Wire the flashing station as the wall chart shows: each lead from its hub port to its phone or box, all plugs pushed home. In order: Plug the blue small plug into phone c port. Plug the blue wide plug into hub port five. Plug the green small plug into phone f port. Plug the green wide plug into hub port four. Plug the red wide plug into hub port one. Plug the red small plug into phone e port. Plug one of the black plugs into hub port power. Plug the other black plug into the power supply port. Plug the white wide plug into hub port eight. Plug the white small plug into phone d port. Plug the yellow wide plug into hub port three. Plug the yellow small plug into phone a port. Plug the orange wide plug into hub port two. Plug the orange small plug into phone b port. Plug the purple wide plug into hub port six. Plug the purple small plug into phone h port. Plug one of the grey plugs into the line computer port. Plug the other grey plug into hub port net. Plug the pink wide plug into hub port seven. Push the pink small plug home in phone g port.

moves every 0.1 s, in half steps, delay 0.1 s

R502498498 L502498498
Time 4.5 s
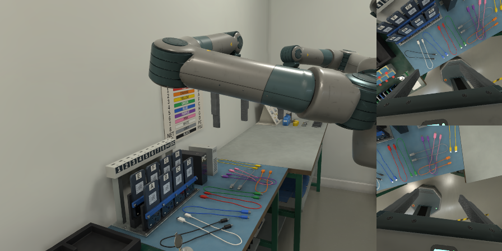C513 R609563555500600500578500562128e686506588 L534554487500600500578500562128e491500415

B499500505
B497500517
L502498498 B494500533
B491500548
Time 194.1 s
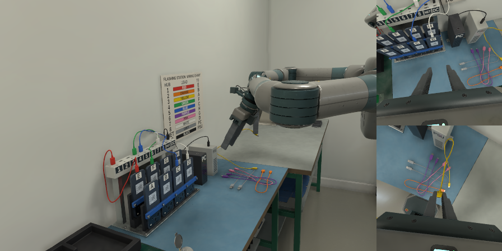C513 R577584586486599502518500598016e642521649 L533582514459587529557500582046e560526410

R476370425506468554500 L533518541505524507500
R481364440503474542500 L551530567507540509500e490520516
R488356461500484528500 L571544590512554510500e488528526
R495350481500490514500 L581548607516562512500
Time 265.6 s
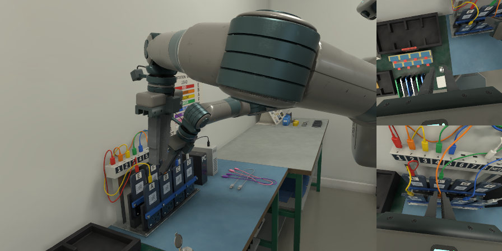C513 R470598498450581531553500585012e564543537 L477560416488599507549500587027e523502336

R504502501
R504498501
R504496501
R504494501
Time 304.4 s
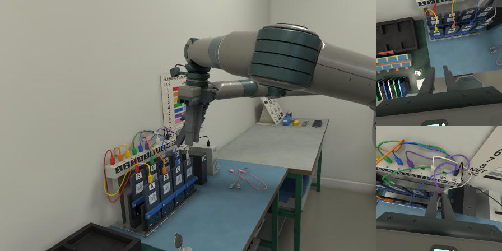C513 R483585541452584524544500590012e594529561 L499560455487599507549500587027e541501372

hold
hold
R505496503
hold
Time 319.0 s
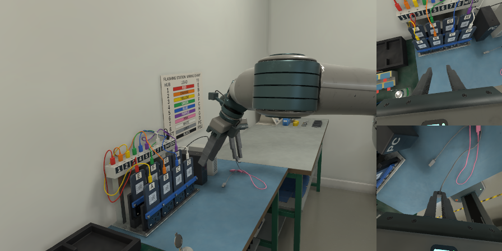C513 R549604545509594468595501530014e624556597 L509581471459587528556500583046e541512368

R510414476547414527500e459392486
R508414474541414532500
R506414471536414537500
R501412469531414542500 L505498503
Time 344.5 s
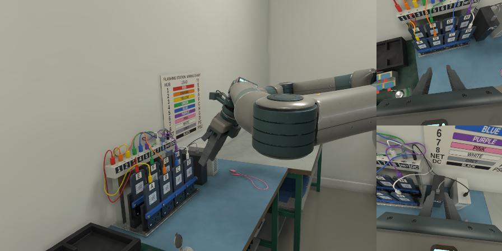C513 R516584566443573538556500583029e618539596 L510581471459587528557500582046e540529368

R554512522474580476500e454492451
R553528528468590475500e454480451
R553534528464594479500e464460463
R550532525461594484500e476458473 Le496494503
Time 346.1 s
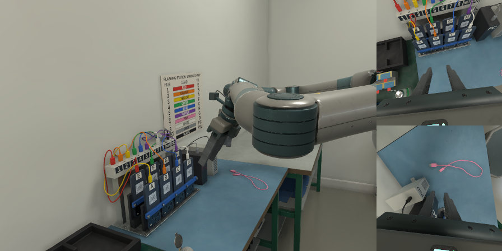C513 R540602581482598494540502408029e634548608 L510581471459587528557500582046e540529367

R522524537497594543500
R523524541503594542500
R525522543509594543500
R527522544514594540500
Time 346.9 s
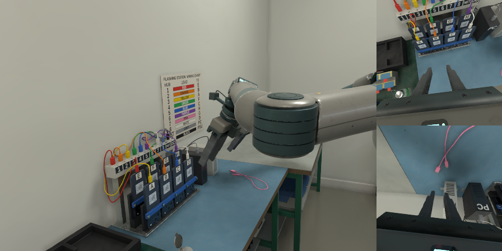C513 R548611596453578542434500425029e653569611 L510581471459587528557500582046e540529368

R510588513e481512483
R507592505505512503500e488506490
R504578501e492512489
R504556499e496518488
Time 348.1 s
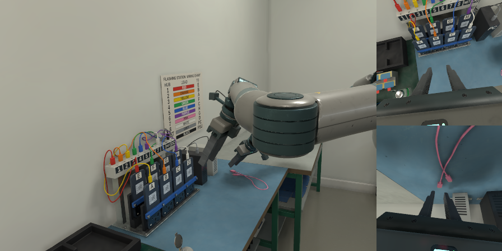C513 R550634599458571556420500440029e651577606 L510581471459587528557500582046e540529367

R507532503e492496499
R504532501e490492500
R504528501e492492499
R504522499e494494499
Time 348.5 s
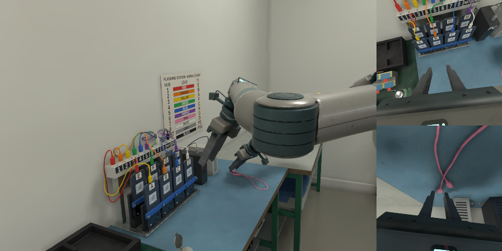C513 R551639599459571557419500441029e650577605 L510581471459587528557500582046e540529368

R504516499e494498499
hold
hold
hold
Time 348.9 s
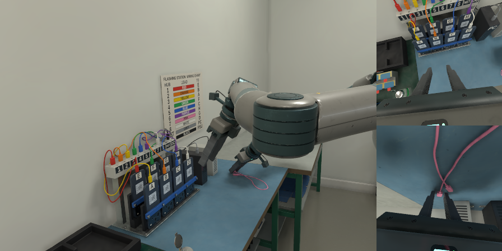C513 R551642599459571557419500441029e649576605 L510581471459587528557500582046e540529368

R502500500500500500471
hold
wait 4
R502492502
R502478502
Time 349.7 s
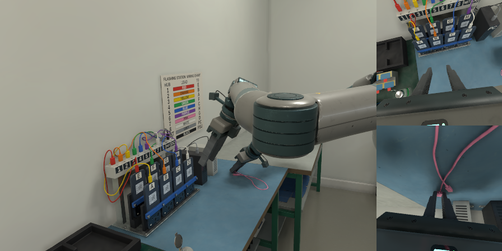C513 R551642599458570558419500441016e649576605 L510581471459587528557500582046e540529368

R502454502
R502430498500498500500
R499412494498490498500
R497408482495476497500e511442533
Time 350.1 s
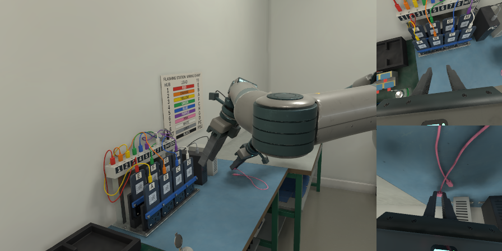C513 R551636599458571557419501441016e649573607 L510581471459587528557500582046e540529368

R495416468490454489500
R497430452485432484500
R496442438484414478500
R499448429484402474500
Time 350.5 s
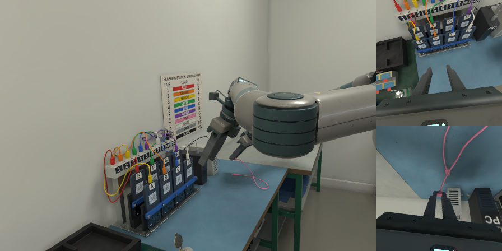C513 R550621594451575543435502424016e653562614 L510581471459587528557500582046e540529367

R500450425487396472500e519414531
R504450424491396469500
R507450426495396468500
R509450430499396470500
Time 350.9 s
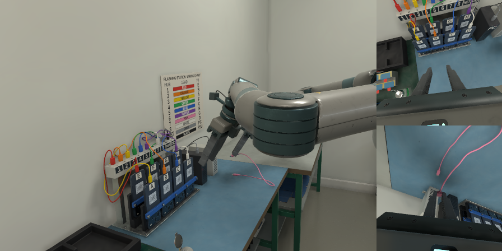C513 R550613582450586508489503401016e657548620 L510581471459587528557500582046e540529367

R510450432506394471500
R510448434510394472500
R510448438516394473500
R513448441521396477500
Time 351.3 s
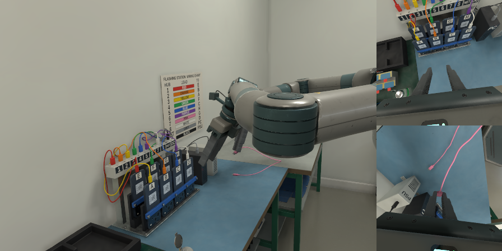C513 R552604569473595483557502418016e645536616 L510581471459587528557500582046e540529368

R512450446525396480500
R510450448528396484500
R508448450530396487500e418446444
R507448452531396493500e427440445
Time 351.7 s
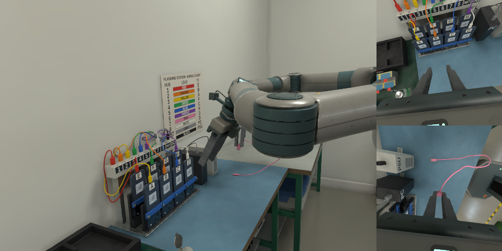C513 R553596561492599486592501460016e634529610 L510581471459587528557500582046e540529368

R505446453532396499500e440446451
R501448453531396503500e450452455
R497448454530398508500e462452461
R495448454528398512500
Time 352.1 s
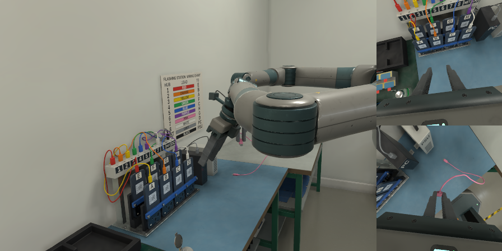C513 R553586551497600505595501530016e622517600 L510581471459587528557500582046e540528367

R494446450525398516500
R492446449521396521500
R491446445518396526500 L505498505500502500500
R491444443515398528500 L510502511500506502500
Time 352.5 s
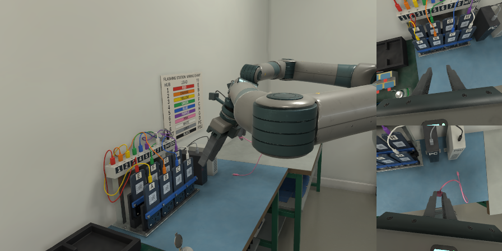C513 R552578543483598513566501575016e620512598 L510582471459587528557500582046e540529368

R491432445510408527500 L523512531503516504500
R495416452508422523500 L541524552507530507500
R497390466502444516500 L564538583512548510500
R499366480502466510500 L581550605514562514500
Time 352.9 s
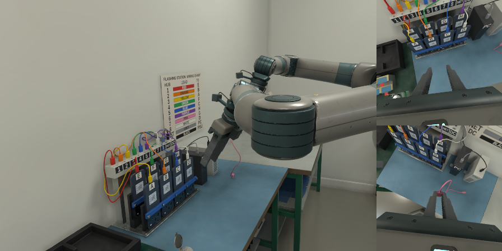C513 R550567534463593505514500599016e624507600 L513584476460585533564500577046e539530369

R501346492e519418489 L595556619518570513500
R504336497500494502500e517408479 L600558624520572511500
R504336497 L600556620522570509500e488552542
R504348499 L594552609521566507500e489544546
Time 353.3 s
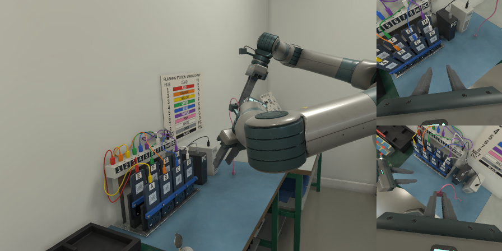C513 R550542531458591500499500600016e628494599 L527593495471579554588500547046e538539374

R504380499 L574540586517552505500
R504416499 L552528561513538504500
R502454502 L532514534
R502478502 L515504516504510499500
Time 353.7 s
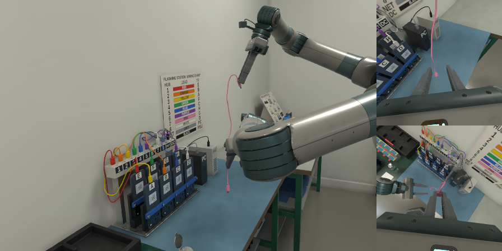C513 R550519531458591499499500600016e630481594 L541602512490571569599500514046e536546382

hold
hold
R504498499
hold
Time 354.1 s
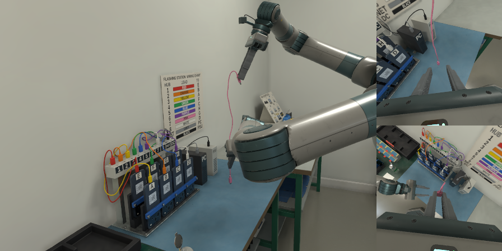C513 R550518531458591500499500600016e630481594 L542602513492571570599500511046e536546382

hold
hold
hold
hold
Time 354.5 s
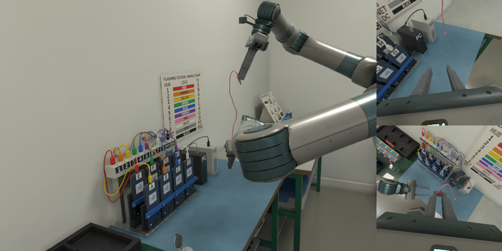C513 R550518531458591500499500600016e630481594 L542602513492571570599499511046e536546382

hold
hold
hold
hold
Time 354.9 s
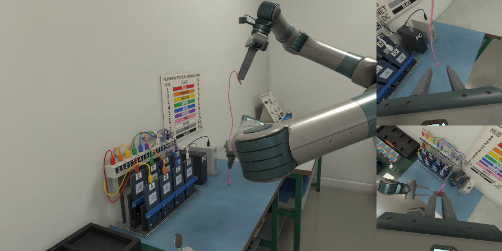C513 R550518531458591500499500600016e630481594 L542602513492571570599500512046e536546382

hold
hold
hold
hold
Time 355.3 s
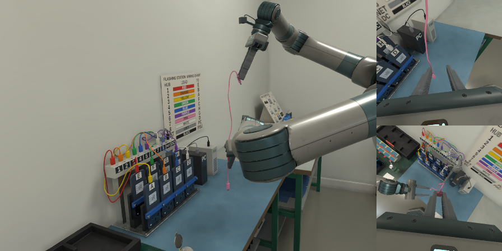C513 R550518531458591500499500600016e630481594 L542602513492571570599500512046e536546382

hold
hold
hold
hold
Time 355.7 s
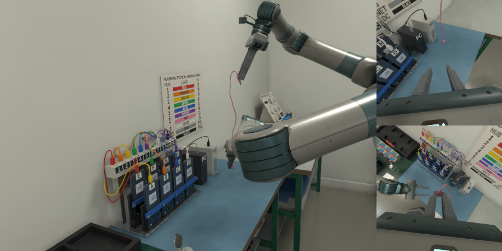C513 R550518531458591500499500600016e630481594 L542602513492571570599500512046e536546382

hold
hold
hold
hold
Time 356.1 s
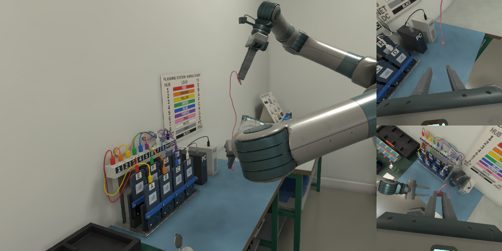C513 R550518531458591500499500600016e630481594 L542602513492571570599500512046e536546382

hold
hold
hold
hold
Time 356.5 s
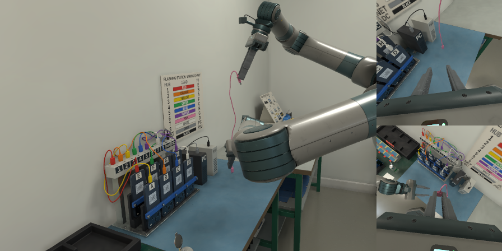C513 R550518531458591500499500600016e630481594 L542602513492571570599500512046e536546382

hold
hold
hold
hold
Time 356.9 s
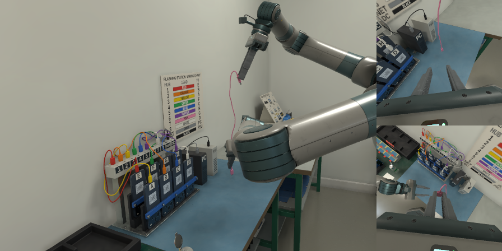C513 R550518531458591500499500600016e630481594 L542602513492571570599500512046e536546382

hold
hold
hold
hold
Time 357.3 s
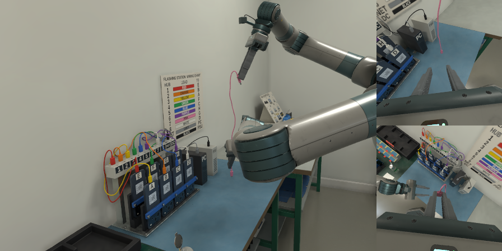C513 R550518531458591500499500600016e630481594 L542602513492571570599500512046e536546382

hold
hold
hold
hold
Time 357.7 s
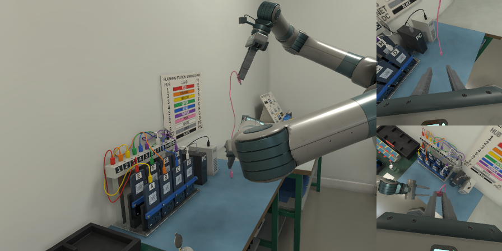C513 R550518531458591500499500600016e630481594 L542602513492571570599500512046e536546382

hold
hold
hold
hold
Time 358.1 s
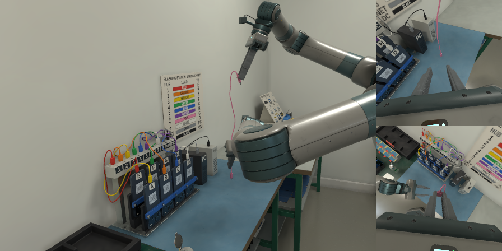C513 R550518531458591500499500600016e630481594 L542602513492571570599500512046e536546382

hold
hold
hold
hold
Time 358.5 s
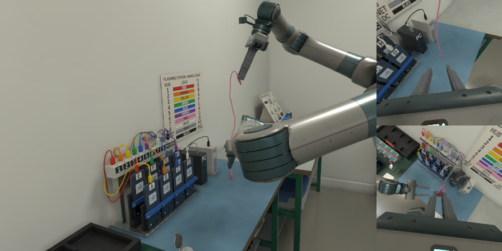C513 R550518531458591500499500600016e630481594 L542602513492571570599500512046e536546382

hold
hold
hold
hold
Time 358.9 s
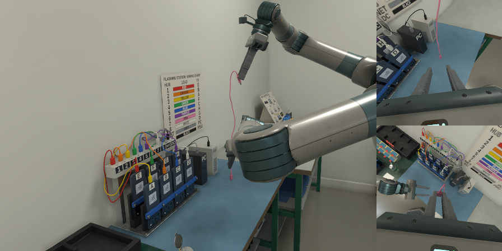C513 R550518531458591500499500600016e630481594 L542602513492571570599500512046e536546382

hold
hold
hold
hold
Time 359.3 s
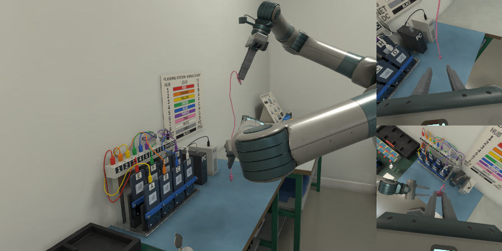C513 R550518531458591500499500600016e630481594 L542602513492571570599500512046e536546382

hold
hold
hold
hold
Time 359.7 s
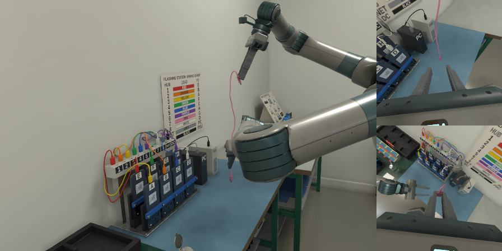C513 R550518531458591500499500600016e630481594 L542602513492571570599500512046e536546382

hold
hold
hold
hold
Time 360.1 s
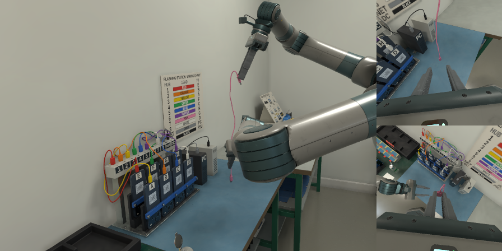C513 R550518531458591500499500600016e630481594 L542602513492571570599500512046e536546382

hold
hold
hold
hold
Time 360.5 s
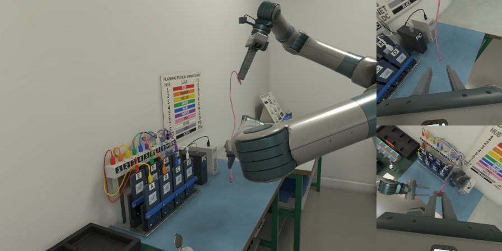C513 R550518531458591500499500600016e630481594 L542602513492571570599500512046e536546382

hold
hold
hold
hold
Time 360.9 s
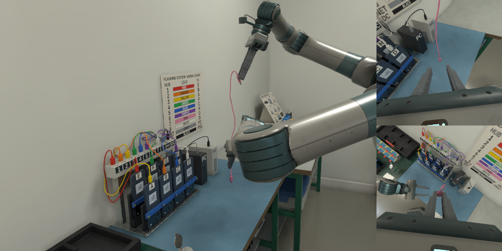C513 R550518531458591500499500600016e630481594 L542602513492571570599500512046e536546382

hold
hold
hold
L505508507498496500500
L508520515496492501500
